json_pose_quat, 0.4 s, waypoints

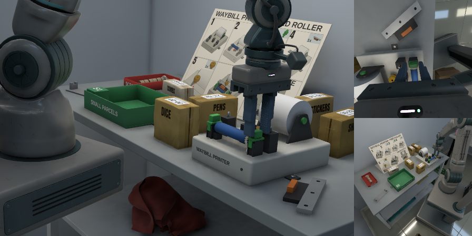R 309 -334 103, 0 0 -100, -95 30 0, 31. Base. Camera -580 -784 399, 78 56 -28, 59 -80 5
{"arm": {"position": [0.309, -0.334, 0.103], "rotation": [0.001, -0.591, 0.807, -0.002], "gripper": 0.031}, "base": [0.000, 0.000, 0.000]}

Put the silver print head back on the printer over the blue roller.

{"arm": {"position": [0.308, -0.334, 0.111], "rotation": [0.001, -0.590, 0.807, 0.000], "gripper": 0.036}}
